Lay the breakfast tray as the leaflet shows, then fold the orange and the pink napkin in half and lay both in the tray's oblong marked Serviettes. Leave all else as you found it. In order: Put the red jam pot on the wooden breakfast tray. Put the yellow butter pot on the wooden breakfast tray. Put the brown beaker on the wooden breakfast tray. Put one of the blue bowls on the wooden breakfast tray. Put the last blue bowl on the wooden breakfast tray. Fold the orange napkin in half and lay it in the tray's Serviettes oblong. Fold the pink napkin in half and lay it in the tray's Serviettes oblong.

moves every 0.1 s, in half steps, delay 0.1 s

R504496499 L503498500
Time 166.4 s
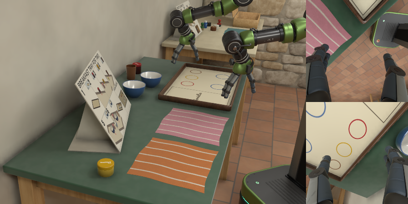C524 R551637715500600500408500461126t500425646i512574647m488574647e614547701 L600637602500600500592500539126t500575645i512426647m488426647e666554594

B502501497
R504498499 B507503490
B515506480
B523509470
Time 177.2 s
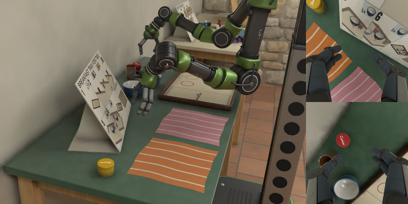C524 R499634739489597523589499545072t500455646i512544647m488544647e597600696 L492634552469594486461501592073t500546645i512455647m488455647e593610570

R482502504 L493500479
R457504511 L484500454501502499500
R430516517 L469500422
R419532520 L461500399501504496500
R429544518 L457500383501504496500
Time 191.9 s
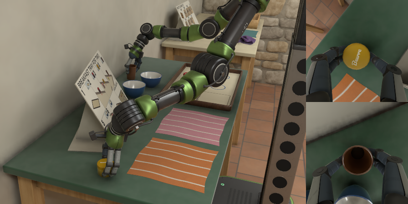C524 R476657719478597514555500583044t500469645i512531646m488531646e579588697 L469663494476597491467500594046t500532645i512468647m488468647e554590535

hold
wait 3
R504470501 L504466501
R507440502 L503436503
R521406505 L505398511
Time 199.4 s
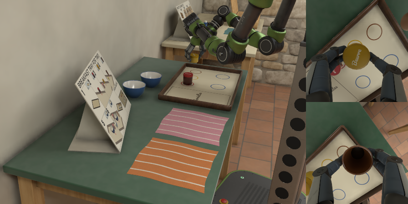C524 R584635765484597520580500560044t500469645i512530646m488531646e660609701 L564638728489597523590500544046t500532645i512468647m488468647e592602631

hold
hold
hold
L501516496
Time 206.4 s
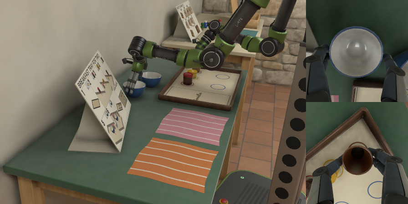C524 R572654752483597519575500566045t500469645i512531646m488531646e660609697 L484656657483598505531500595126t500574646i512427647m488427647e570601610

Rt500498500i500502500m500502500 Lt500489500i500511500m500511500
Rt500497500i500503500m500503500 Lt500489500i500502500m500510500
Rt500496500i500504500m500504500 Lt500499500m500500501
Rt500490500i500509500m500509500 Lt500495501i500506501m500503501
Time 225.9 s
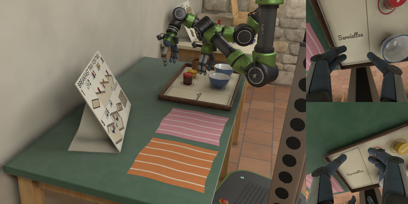C524 R527633691500600500556500583050t500467645i512534647m488534647e620595695 L571633661500600500556500583049t500533645i512467647m488467646e617610589

hold
hold
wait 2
R501498501
hold
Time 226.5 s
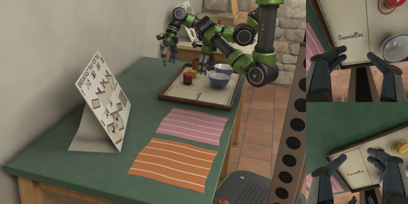C524 R526633691500600500556500583049t500466645i512532647m488532647e620595695 L571633661500600500556500583049t500533645i512467647m488467646e617610589

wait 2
B499502501
B498507502
B495514504
B492522507
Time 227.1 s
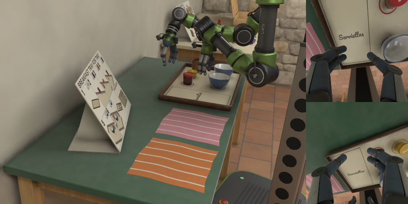C524 R526633689500600500555500583049t500466645i512532647m488532647e620595693 L571633660500600500555500583049t500533645i512467647m488467646e617610587

B488530510
B486537512
B484543514
B482549516
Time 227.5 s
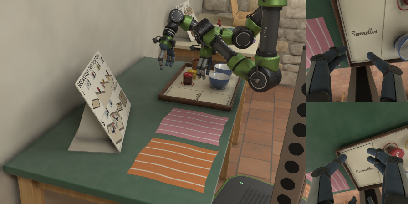C524 R521633671500600500553500585049t500466645i512532647m488532647e615595680 L567633643500600500553500585049t500533645i512467647m488467646e615610574

B479554518
B477559519
B476562520
R503498497 B475565521
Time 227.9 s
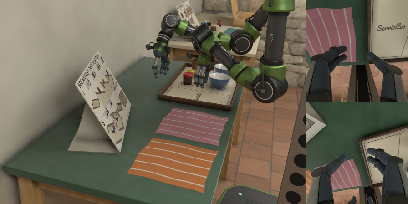C524 R513633640500600500548500588049t500466645i512532647m488532647e608595655 L561633614500600500548500588049t500533645i512467647m488467646e613610549

B474567522
B474568523
B474568523
B474567522
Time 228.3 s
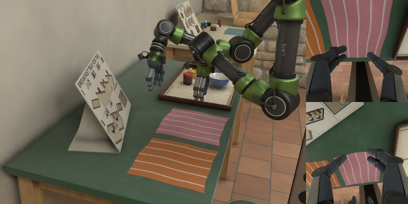C524 R507633600500600500542500591049t500466645i512532647m488532647e600595622 L556633577500600500542500591049t500533645i512467647m488467646e612610517

B474566521
B475564521
B477561520
B479556519
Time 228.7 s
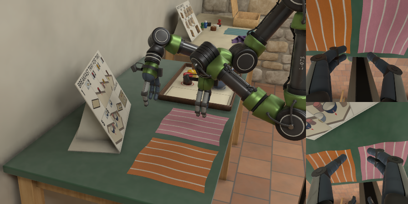C524 R503633562500600500537500593049t500466645i512532647m488532647e594595589 L553633542500600500537500593049t500533645i512467647m488467646e613610485

B481551517
B483545515
B485539513
B487533511
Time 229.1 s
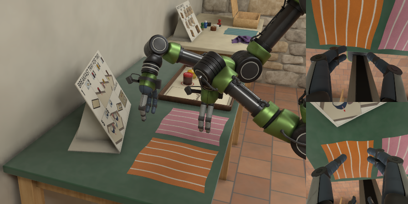C524 R501633532500600500532500595049t500466645i512532647m488532647e591595563 L553633515500600500532500595049t500533645i512467647m488467646e615610460

B490526508
B493519506
B496511503
hold
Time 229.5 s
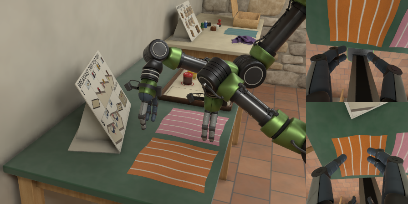C524 R501633518500600500530500595049t500466645i512532647m488532647e590595549 L553633502500600500530500595049t500533645i512467647m488467646e617610447

hold
hold
hold
hold
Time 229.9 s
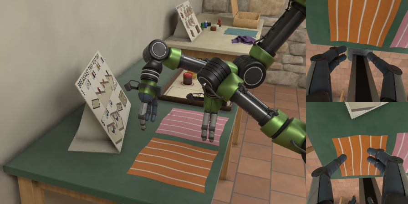C524 R501633519500600500530500595049t500466645i512532647m488532647e590595548 L553633503500600500530500595049t500533645i512467647m488467646e617610446

R501522504500502500500 L501524499500502500500
R500552511500504500500 L500552503500504500500
R498588521500506500500 L500590506500506500500
R498612524500506500500 L500612508500508500500
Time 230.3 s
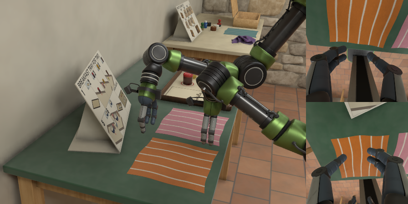C524 R501637519500600500531500595049t500466645i512532647m488532647e591595549 L553637502500600500531500595049t500533645i512467647m488467646e618610445

R500622520500506500500 L500624506
R501618513 L500620503
R503600506 L503600500
R503576500 L504576499501500501500
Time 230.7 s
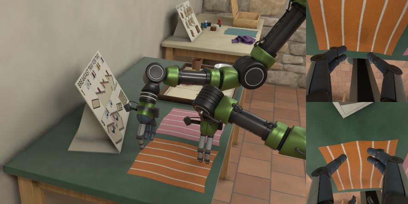C524 R501656522501600500534500594049t500466645i512532647m488532647e592596550 L552656503501600500534500594049t500533645i512467647m488467646e620609444

R503546500 L503546500
L503524500
hold
hold
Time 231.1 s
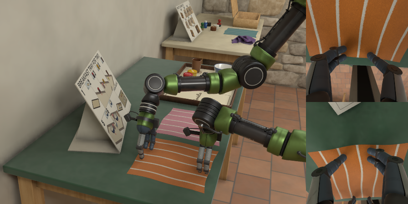C524 R501664522500600500534500594049t500466645i512532647m488532647e592596550 L553664503500600500534500594049t500533645i512467647m488467646e621609443

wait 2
R503500500
R503502500 L500502500
L501504501
R501502501 L501506501
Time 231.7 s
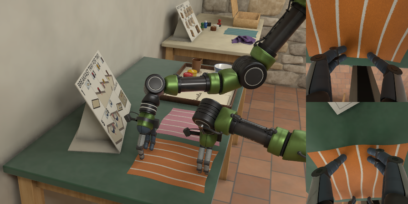C524 R501665522500600500534500594049t500466645i512532647m488532647e592596550 L553665503500600500534500594049t500533645i512467647m488467646e622609443

R500502500 L503506500
L503508500
Rt500505500i500495500m500495500 Lt500495500i500505500m500505500
R503500500
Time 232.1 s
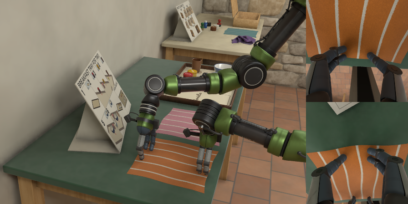C524 R501665522500600500534500594049t500466645i512532647m488532647e591596550 L553665503500600500534500594049t500533645i512467646m488467646e621609443

Rt500505500i500495500m500495500 L503506500
Rt500505500i500495500m500495500 L503504500t500495500i500505500m500504500
R501500501t500505500i500495500m500495500 Lt500495500i500505500m500504500
R501502501t500505500i500495500m500495500 Lm500504500
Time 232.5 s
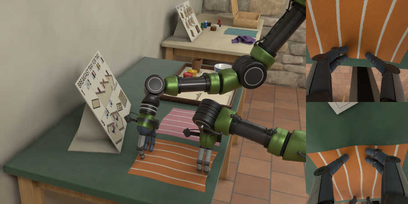C524 R501665522500600500534500594036t500473645i512526646m488525647e591596550 L553665503500600500534500594038t500527645i512472646m488471646e621609443

R501504501t500505500i500495500m500495500 Lt500495500i500505500m500504500
Rt500505500i500495500m500495500 Lt500495500i500504500m500504500
R503504500t500505500i500495500m500495500 Lt500495500i500504500m500504500
Rt500505500i500495500m500495500 L501506499t500495500i500504500m500504500
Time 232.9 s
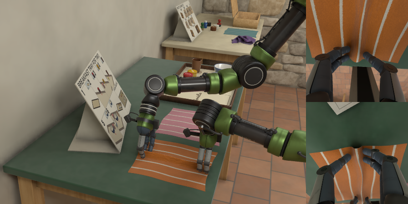C524 R501665522500600500534500594026t500478645i512521646m488521647e591596550 L553665503500600500534500594030t500523645i512476646m488475646e621609443

Rt500504500i500496500m500495500 Lt500495500i500504500
Rt500504500i500496500m500495500 L501504499t500495500i500504500m500504500
Rt500504500i500496500m500495500 Lt500495500i500504501m500503501
Rt500504500i500496500m500495500 Lt500495500i500504501m500503501
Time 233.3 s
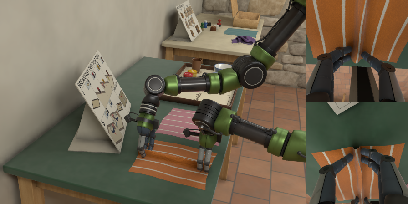C524 R501665522500600500534500594016t500483645i512516646m488515646e591596550 L553665504500600501534499594022t500519645i512480646m488479646e621609443

R503506500t500504500i500496500m500495500 Lt500495500i500504500m500504500
Rt500504500i500496500m500495500 L503506500t500495500i500505500m500504500
R503504500t500504500i500496500m500496500 Lt500495500i500505500m500504500
Rt500504500i500496500m500496500 Lt500495500i500505500m500504500
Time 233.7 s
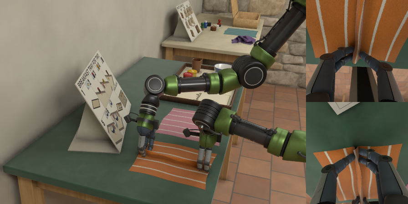C524 R500665522500600500534500594006t500488645i512512646m488509646e591596550 L552665503500600501534500594012t500513646i512485646m488483646e621609443

Rt500504501i500496501m500496501 Lt500495500i500505500m500504500
R503504500i500496501m500496501 Lt500495500i500505500m500504500
Rt500504500i500496500m500495500 Lt500495500i500505500m500504500
Rt500505500i500494500m500494500 Lt500495500i500505500m500504500
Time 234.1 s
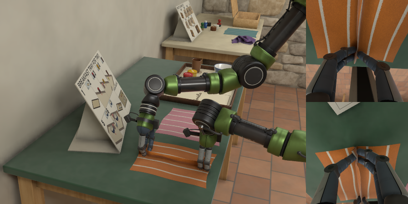C524 R500665522500600500534500594000t500491646i512508647m488506647e591596550 L553665504500600501534499594002t500508646i512490646m488487646e621609443

Rt500502499 Lt500495500i500505500m500504501
Rt500501499i500494499m500498499 Lt500494500i500505500m500504501
R503506500t500505498i500496498m500495498 Li500506499m500505500
Rt500511496i500493497m500492497 L501506496t500498499i500502499m500506499
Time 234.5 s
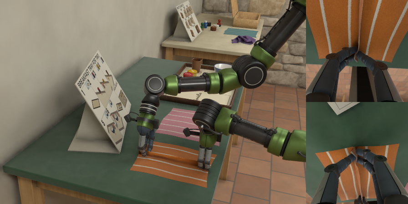C524 R501665522500600500534500594000t500490646i512505648m488504648e591596550 L553665504500600501534499594000t500506647i512493648m488490647e621609443

Rt500515494i500491495m500489495 Lm500507499
R503504500t500515493i500489495m500488494 Lm500507499
L503506497m500507499
Lt500495498i500504499m500503499
L504504499t500490496i500507497m500506497
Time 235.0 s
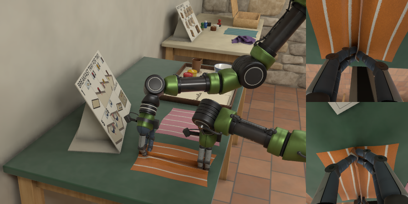C524 R501665522500600500534500594000t500492646i512505647m488504647e591596550 L552665503500600501534499594000t500508647i512493647m488495647e621609443

Lt500485493i500511495m500509495
R503506500 Li500511495m500510495
hold
Lt500486493
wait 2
R503484500 L504482499
R503460500 L504458499499500499500
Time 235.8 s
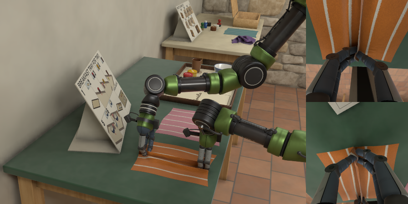C524 R501665522500600500534500594000t500492646i512505647m488504647e591596550 L552665504500600501534500594000t500506646i512494647m488495647e621609443

R500426500 L503426500
R501400499 L503402500
R501384496500498500500 L504386496499498499500
R503378492 L504382493
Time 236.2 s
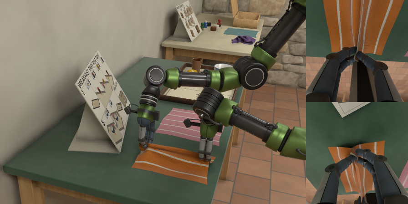C524 R501654522500600500534500594000t500492646i512505647m488504647e592597550 L553654503500600500534500594000t500506646i512494647m488495647e621609443

R502378484500496500500 L506382489499496499500
R503382480500494500500 L507386487500496500500
R502398479 L507402487499494501500
R502418482500496500500 L507422487
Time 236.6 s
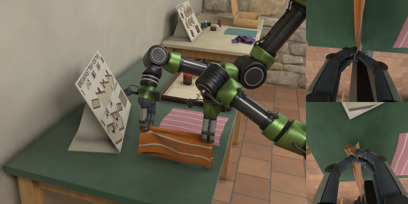C524 R501636519500600500532500595000t500492646i512505647m488504647e591596549 L553635502500600500532500595000t500506646i512494647m488495647e618610445

R503448489 L506452492
L504474496
hold
R501494499
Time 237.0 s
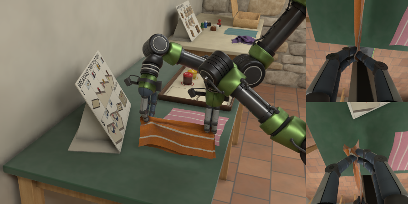C524 R501628517500600500530500595000t500492646i512505647m488504647e589594548 L554627500500600499530501595000t500506646i512494647m488495647e616610446

hold
hold
B500499500
B501495500
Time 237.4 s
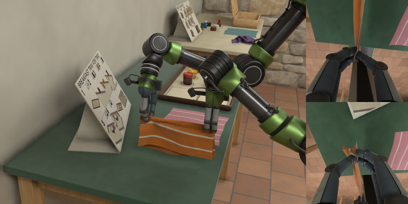C524 R501627517500600500530500595000t500492646i512505647m488504647e589594548 L554627500500600499530501595000t500506646i512494647m488495647e616610447

B501488500
B502480500
R503500509500500500500 B502471499
B503463499
